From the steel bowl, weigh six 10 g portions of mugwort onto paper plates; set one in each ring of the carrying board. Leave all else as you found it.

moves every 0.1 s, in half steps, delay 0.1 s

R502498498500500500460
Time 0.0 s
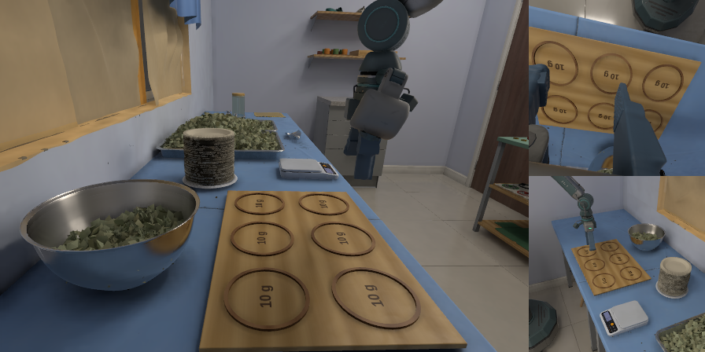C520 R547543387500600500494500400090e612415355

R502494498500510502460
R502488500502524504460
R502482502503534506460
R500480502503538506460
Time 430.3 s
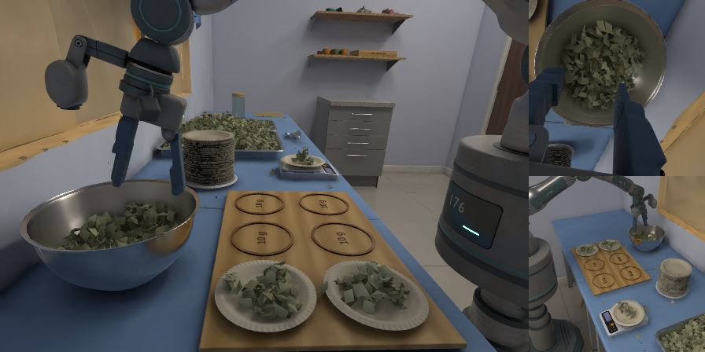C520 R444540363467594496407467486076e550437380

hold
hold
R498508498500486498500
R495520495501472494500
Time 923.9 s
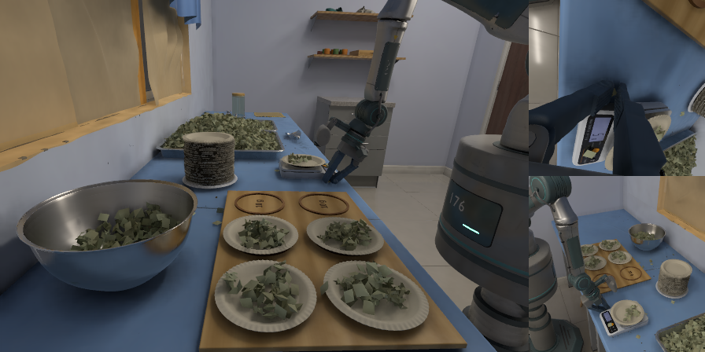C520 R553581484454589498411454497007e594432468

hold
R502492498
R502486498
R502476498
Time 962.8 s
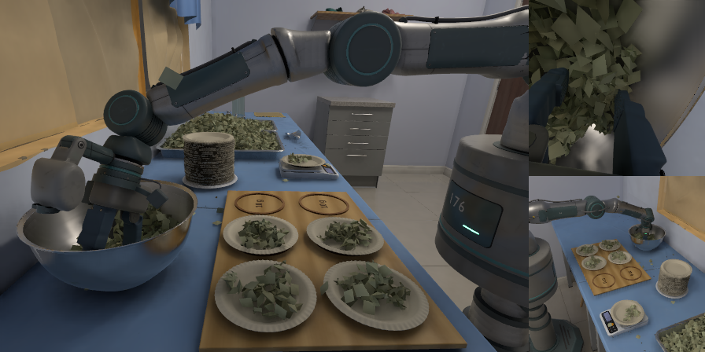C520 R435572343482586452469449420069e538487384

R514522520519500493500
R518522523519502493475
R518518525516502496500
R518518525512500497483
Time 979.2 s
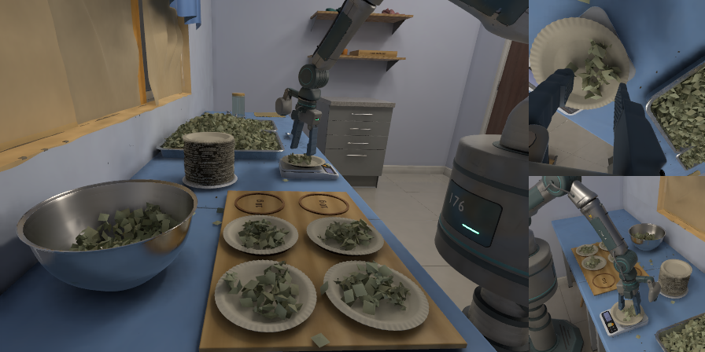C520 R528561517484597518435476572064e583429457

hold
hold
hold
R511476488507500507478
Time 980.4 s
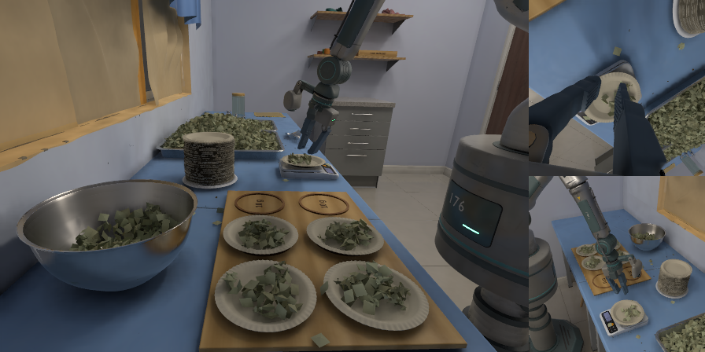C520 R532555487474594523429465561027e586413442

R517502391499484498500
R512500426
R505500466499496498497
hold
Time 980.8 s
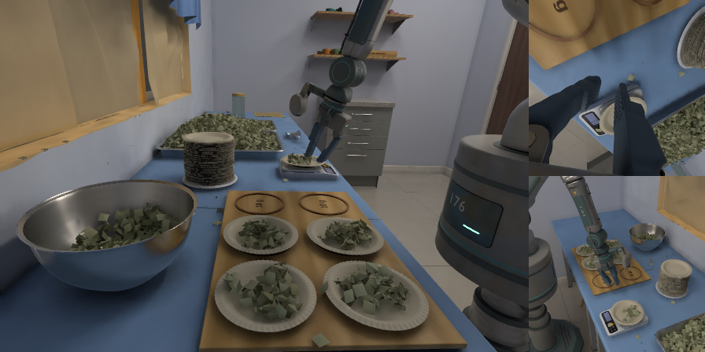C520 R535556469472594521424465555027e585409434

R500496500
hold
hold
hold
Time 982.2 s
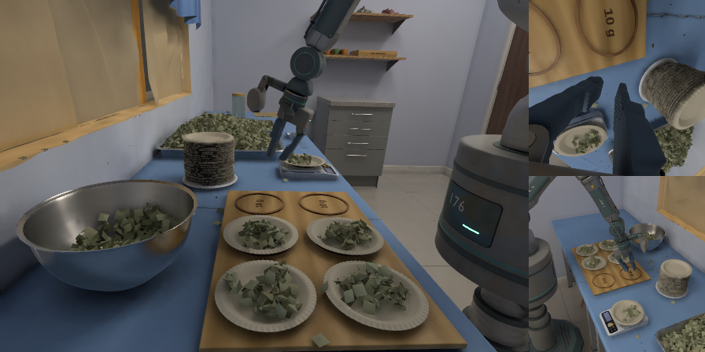C520 R503551453469594514414466538024e574412424

R407484420498480501500
R411482418501480502500
R415484413501482502500
R418482410499482502500
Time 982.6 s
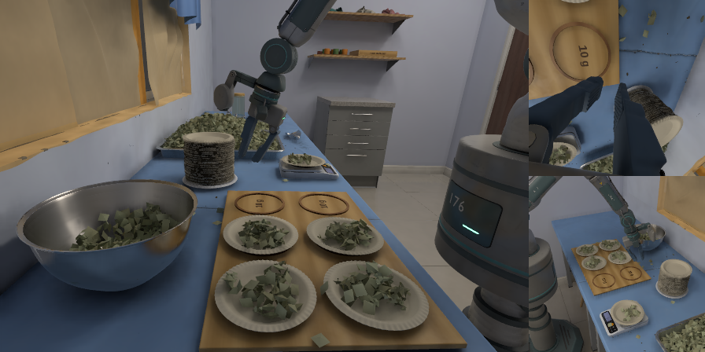C520 R485549437468594510409466525024e567416415

R423484407499482502500
R426484405499480502500
R430486400500480500500
R434484398498482502500
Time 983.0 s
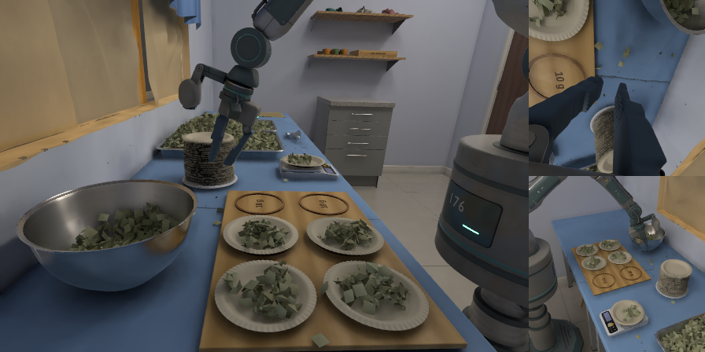C520 R469546419467594505407466514024e561421407

R439484395498482502500
R441484396498482502500
R444486394500482500500
R447486392500484502500
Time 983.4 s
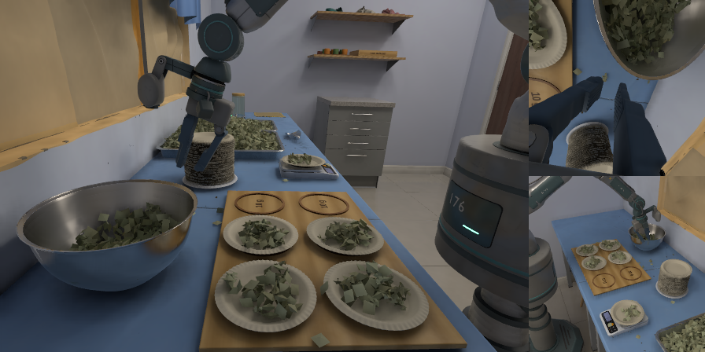C520 R456544398466594501406466502024e556426397

R452486389500484502500
R457484387498484502500
R461484386498482500500
R467486394498484502500
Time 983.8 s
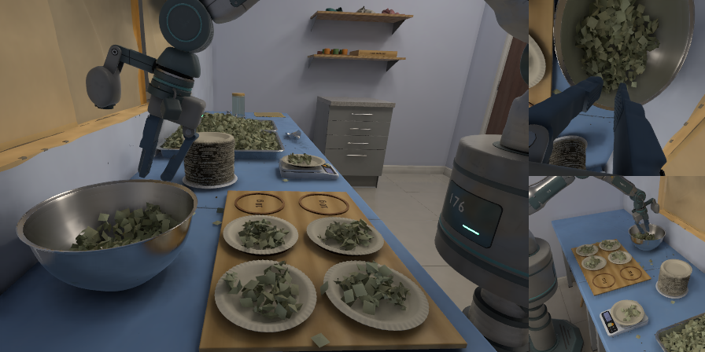C520 R447541375467594497406466492024e552433387

R479490430500490502500
R494494471
hold
R503498505
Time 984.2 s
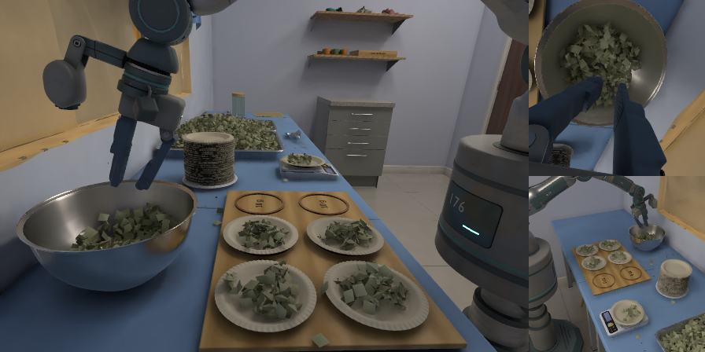C520 R443540363466594496407466486024e550438380

hold
hold
hold
R501498504
hold
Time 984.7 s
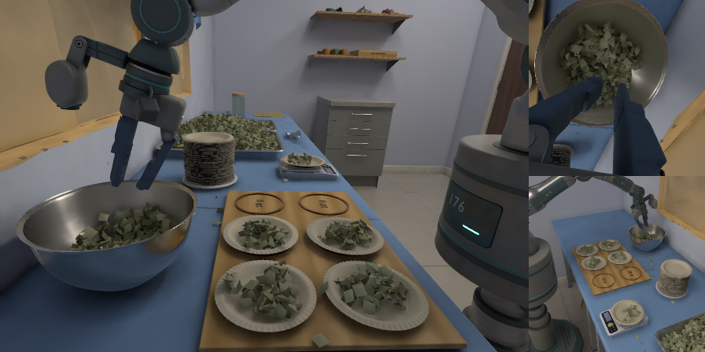C520 R443540363466594495407466486024e550438380

hold
hold
R472516484496488512524
R440536467495478521540
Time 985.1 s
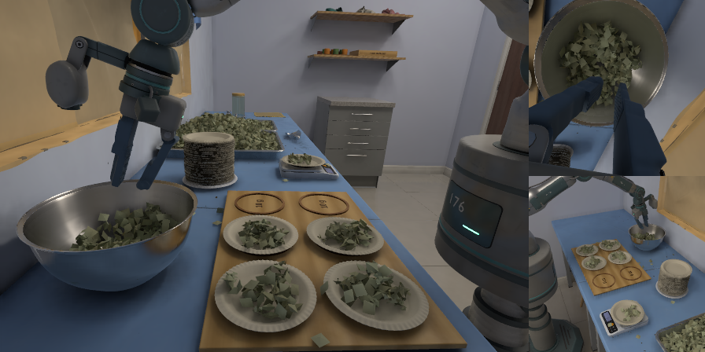C520 R443540364466594495407465486024e550438380

R422552456493474527540
R422550452492474529540
R433556457490476528540
R446564464492478525525
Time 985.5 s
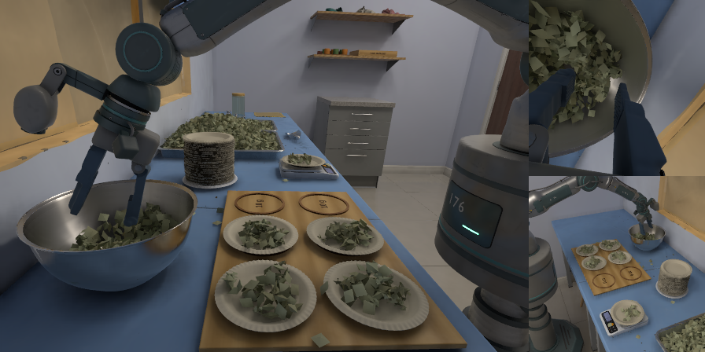C520 R428550355452586484418449472064e544451379

R468572478495486515500
R487572490
R498564499
R502552501499500502490
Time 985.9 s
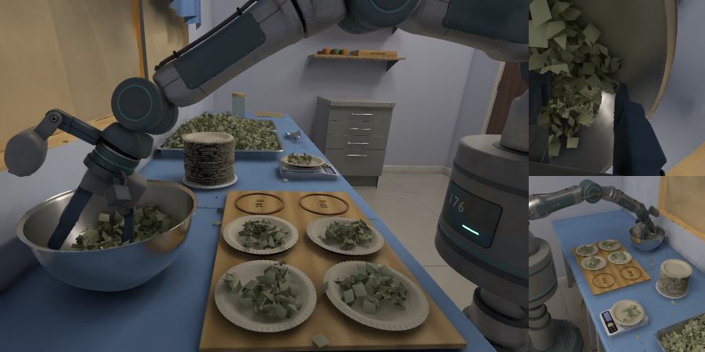C520 R421565351447582477425442467088e540467379

R508534501500500496500
R514524504506500487480
R515522504507500483500
R515520506507500483490
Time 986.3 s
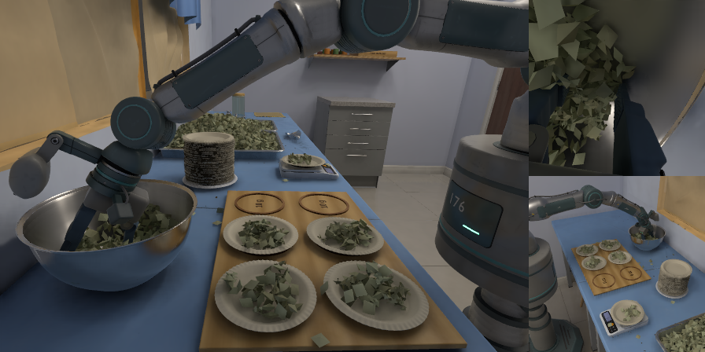C520 R423571351451585479422447466068e539474379

R518520508507500483500
R520520509508500482490
R519520506508500482500
R521518507507500483482
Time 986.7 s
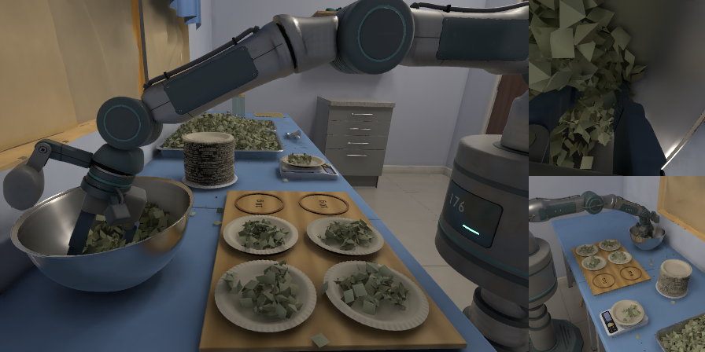C520 R425575353462591483417458464048e538482378

R526518509506500487500
R529516513507500490484
R528514512
R526516509502500494494
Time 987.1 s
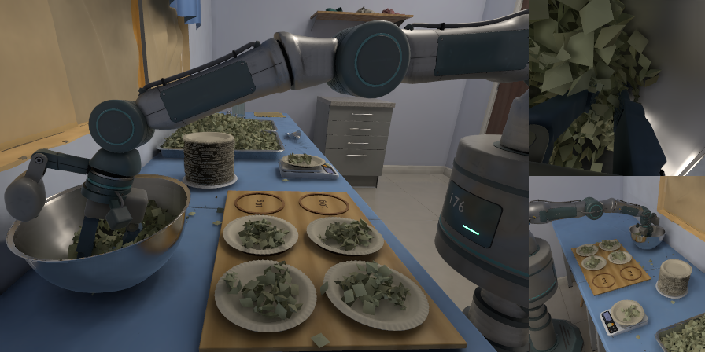C520 R428578354470594487414467462019e539491378

R521514507499500502500
R519510506498500506500
R515506505498500506500
R512506503499500502500
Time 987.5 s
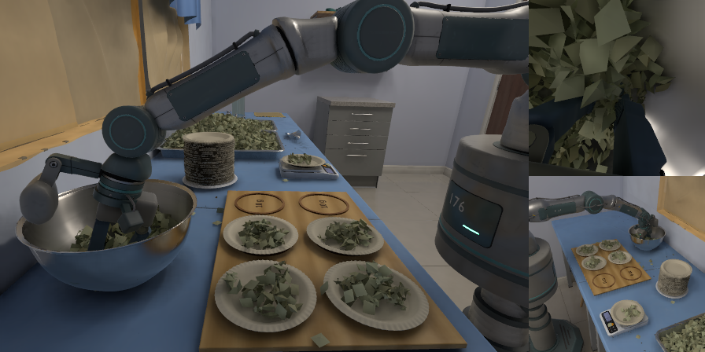C520 R431580355468594486414465463013e538482379

hold
R504498500
R504490500499500502500
R503476499498502506500
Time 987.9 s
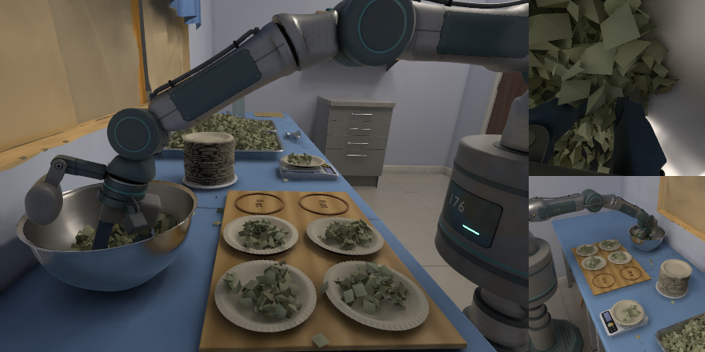C520 R432580355467593486414464463013e538479379

R502460501496504509500
R502446501495504511500
R499432502494504515500
R499422502495504517500
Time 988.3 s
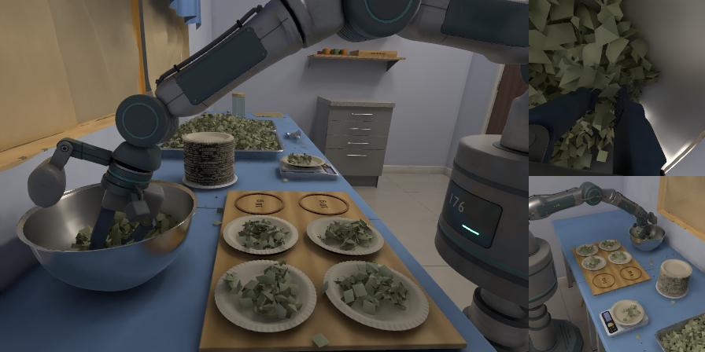C520 R432573355461591484416458465013e539470379

R499424508497510523500
R500432515499516525500
R501438520498520527500
R500438519497520528500
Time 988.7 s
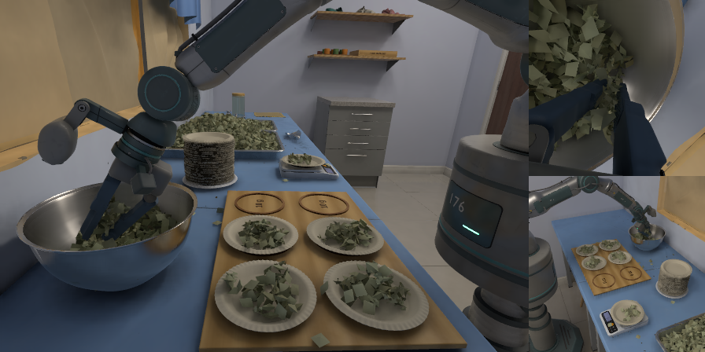C520 R431559357446583486422444473013e543453379

R501436517493516531500
R501438519492514533500
R501436523489512532500
R503442519488510530500
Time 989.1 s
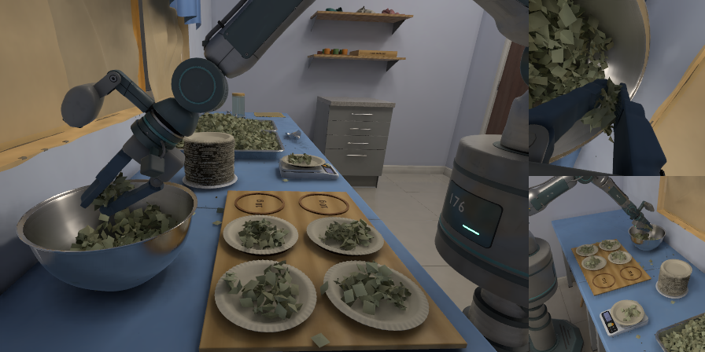C520 R431546360428568489433427485013e548441379

R502460513490506521500
hold
hold
R502498500
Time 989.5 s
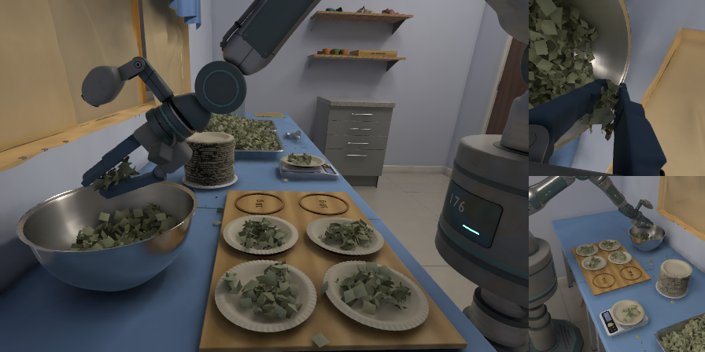C520 R431540362420559488442419491013e551436381

hold
hold
hold
R502496500
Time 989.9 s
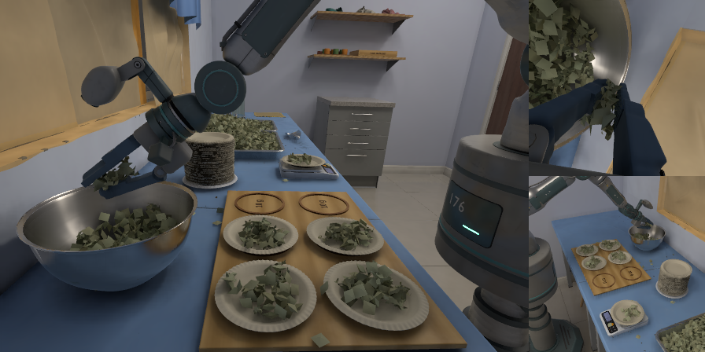C520 R431540362420559488442419491013e551436381

hold
hold
hold
hold
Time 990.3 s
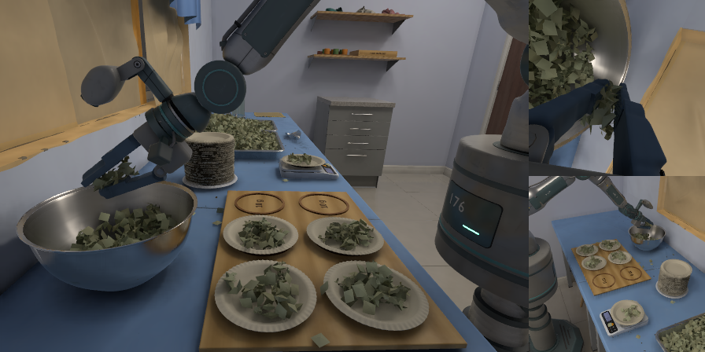C520 R431540362420559488442419491013e551436381

hold
hold
hold
hold
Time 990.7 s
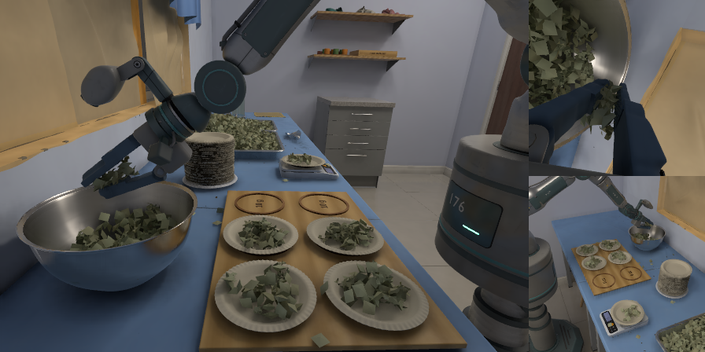C520 R431540362420559488442419491013e551436381

hold
hold
hold
hold
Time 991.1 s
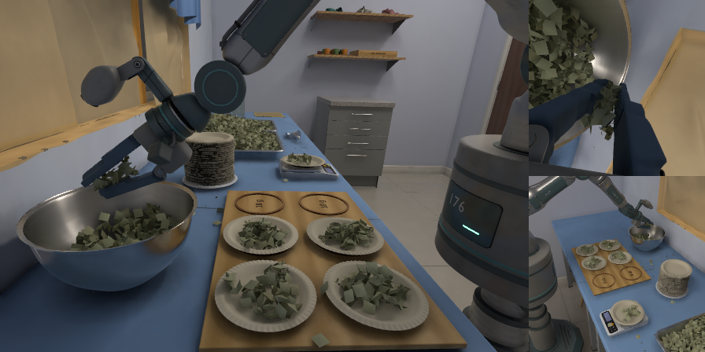C520 R431540362420559488442419491013e551436381

hold
hold
hold
hold
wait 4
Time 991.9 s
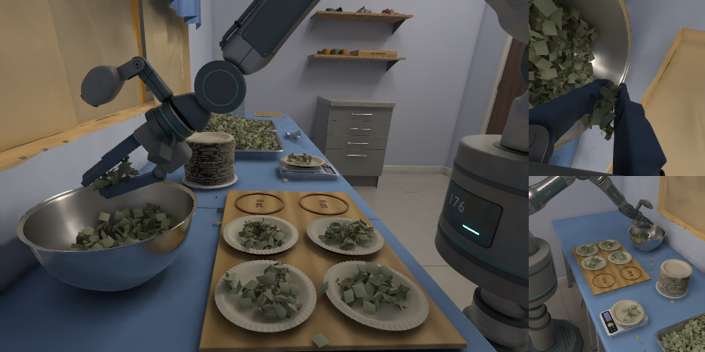C520 R431540362420559488442419491013e551436381

hold
hold
hold
hold
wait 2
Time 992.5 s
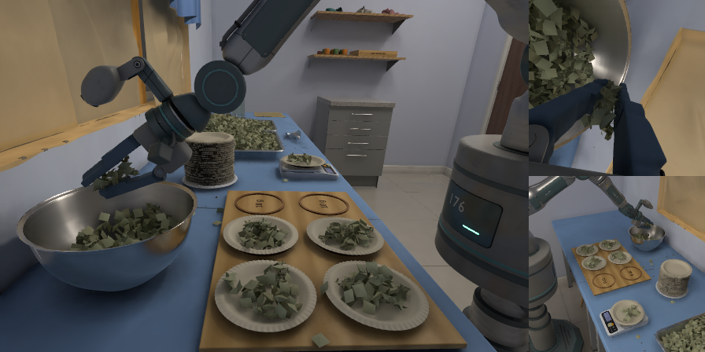C520 R431540362420559488442419491013e551436381

hold
hold
hold
hold
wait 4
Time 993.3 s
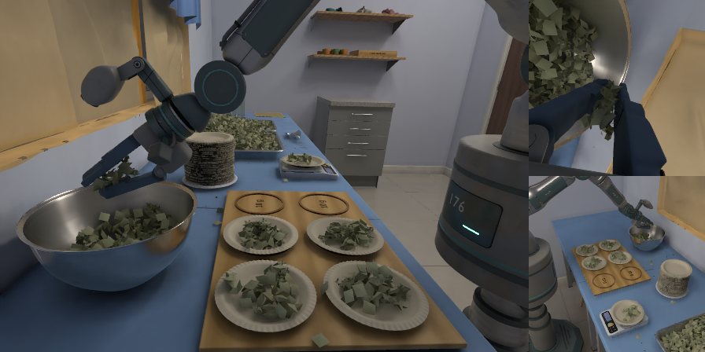C520 R431540362420559488442419491013e551436381

hold
hold
hold
hold
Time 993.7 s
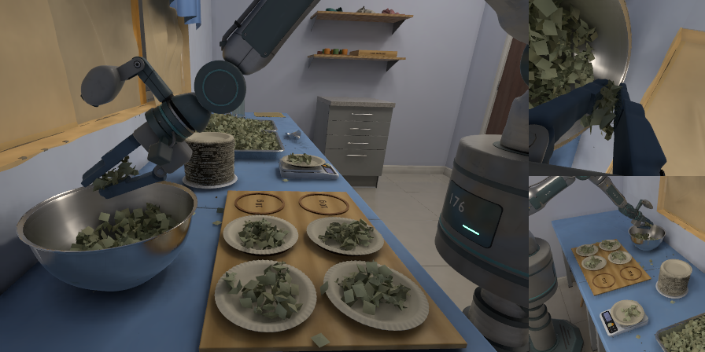C520 R431540362420559488442419491013e551436381

hold
hold
hold
hold
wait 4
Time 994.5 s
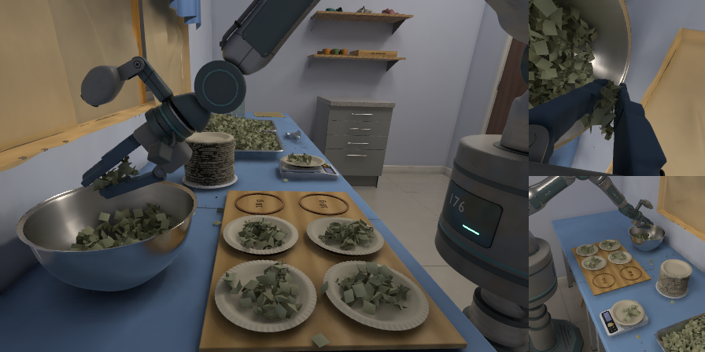C520 R431540362420559488442419491013e551436381

hold
hold
R519518466
R532536448
R520534515
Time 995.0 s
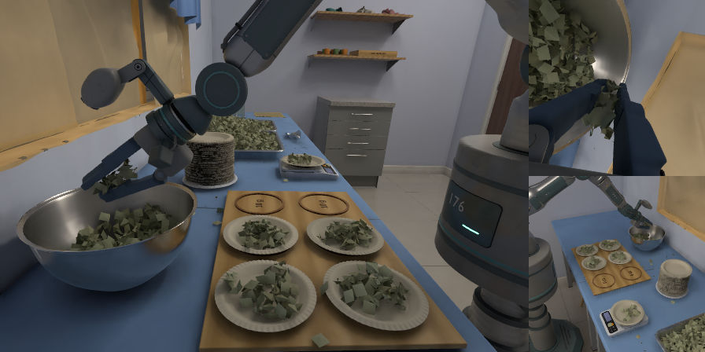C520 R433542358420559488442419491013e551436380

R497510594
R498498544
R513496437
R508496459
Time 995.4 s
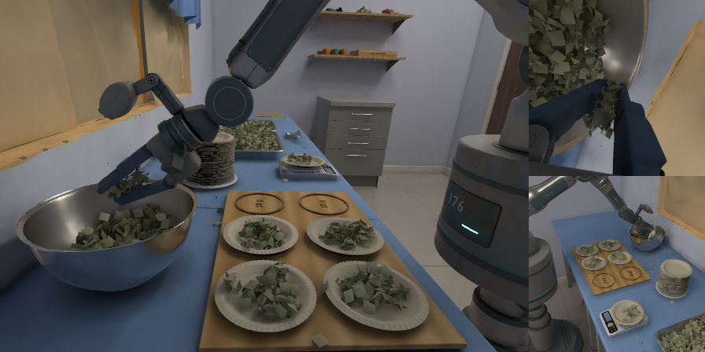C520 R434546364420559487442419492013e550438383

R490494567
R481476576
R483460490
R492462442
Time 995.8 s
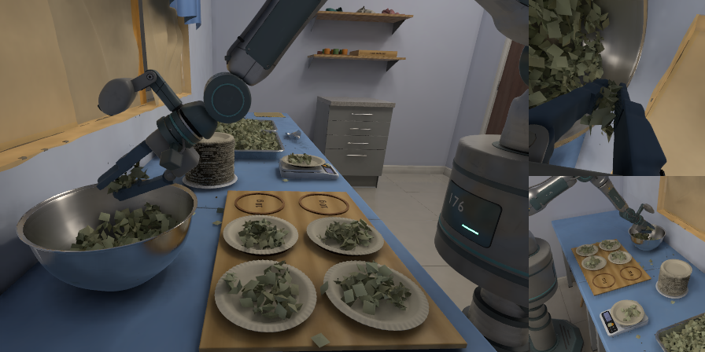C520 R432543368420559488442419492013e550437384

R499482467
R502496498
hold
hold
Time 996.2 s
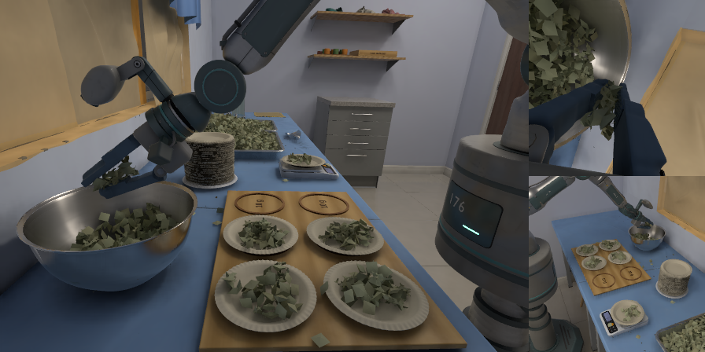C520 R431540362420559488442419491013e551436381

hold
hold
hold
hold
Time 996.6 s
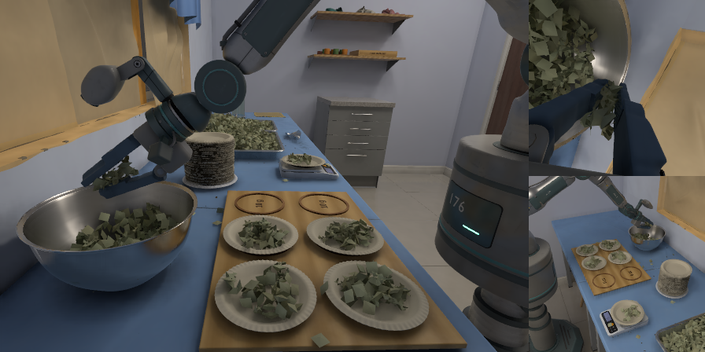C520 R431540362420559488442419491013e551436381

hold
hold
hold
hold
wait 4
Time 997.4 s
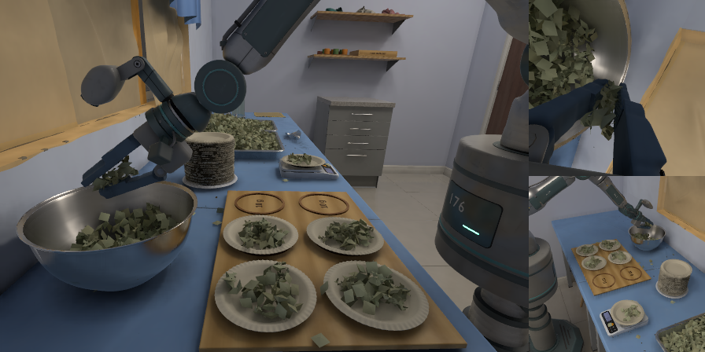C520 R431540362420559488442419491013e551436381

hold
hold
hold
hold
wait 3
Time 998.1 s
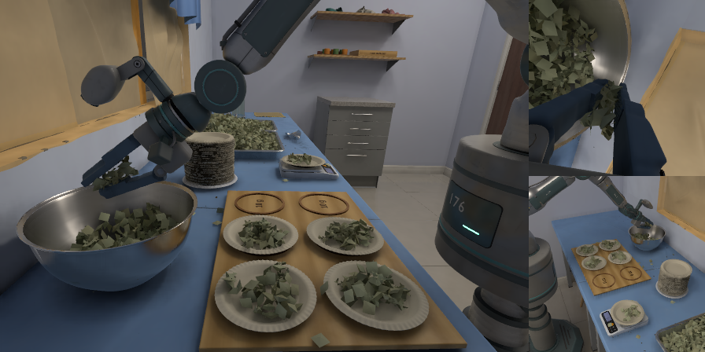C520 R431540362420559488442419491013e551436381

hold
hold
hold
hold
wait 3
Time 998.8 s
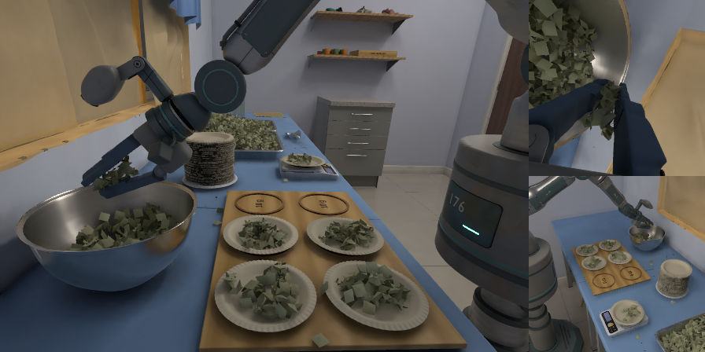C520 R431540362420559488442419491013e551436381

hold
hold
hold
hold
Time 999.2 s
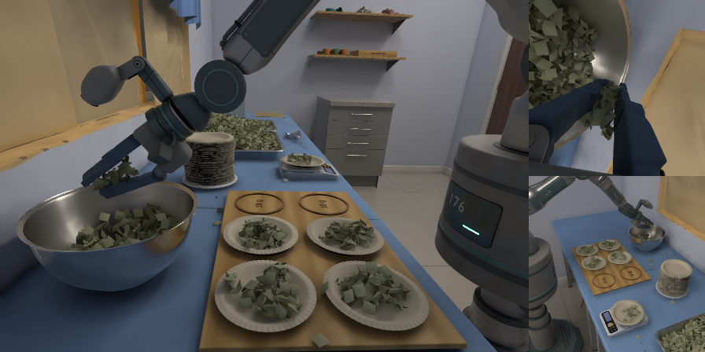C520 R431540362420559488442419491013e551436381

hold
hold
hold
hold
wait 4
